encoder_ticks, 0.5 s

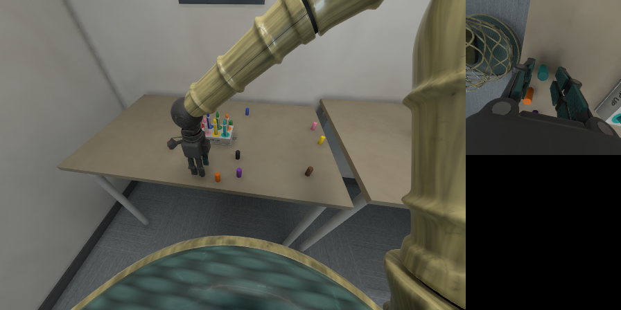R joints 137 -1 58 116 -49 -49 -3, 490 192 56, 0 0 -100, 100 -1 0, 41. Torso joints 449. Base. Camera 130 11 518, 68 10 -72, 14 -99 0
3610,2039,2703,3368,1493,1492,2010,41,449,0,0,2048

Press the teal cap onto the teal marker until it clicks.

3604,2022,2684,3373,1477,1521,2022,1,449,0,0,2048
